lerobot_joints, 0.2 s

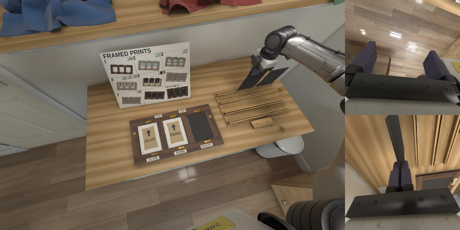R joints 78 70 -85 79 88 -84 -75, 512 -559 1007, -2 0 -100, -99 11 2, 2. L joints 35 131 -11 139 134 -84 29, 220 380 1282, 0 0 -100, 0 -100 0, 94. Torso joints 476. Base. Head -20 66. Camera 216 -20 1522, 38 -14 -91, -34 -94 0
{"right_j1.pos": 77.9, "right_j2.pos": 70.4, "right_j3.pos": -85.3, "right_j4.pos": 79.1, "right_j5.pos": 87.6, "right_j6.pos": -83.7, "right_j7.pos": -74.9, "right_grip.pos": 2, "left_j1.pos": 35.4, "left_j2.pos": 131.3, "left_j3.pos": -11.0, "left_j4.pos": 139.1, "left_j5.pos": 134.3, "left_j6.pos": -83.6, "left_j7.pos": 29.3, "left_grip.pos": 100, "t1.pos": 475.6, "forward.pos": 0.0, "left.pos": 0.0, "turn_left.pos": 0.0, "pan.pos": -19.9, "tilt.pos": 66.0}

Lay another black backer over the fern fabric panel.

{"right_j1.pos": 78.1, "right_j2.pos": 68.8, "right_j3.pos": -84.9, "right_j4.pos": 85.5, "right_j5.pos": 87.8, "right_j6.pos": -88.6, "right_j7.pos": -66.9, "right_grip.pos": 0, "left_j1.pos": 35.4, "left_j2.pos": 131.4, "left_j3.pos": -11.0, "left_j4.pos": 139.1, "left_j5.pos": 134.3, "left_j6.pos": -83.6, "left_j7.pos": 29.2, "left_grip.pos": 100, "t1.pos": 475.5, "forward.pos": 0.0, "left.pos": 0.0, "turn_left.pos": 0.0, "pan.pos": -19.9, "tilt.pos": 66.0}
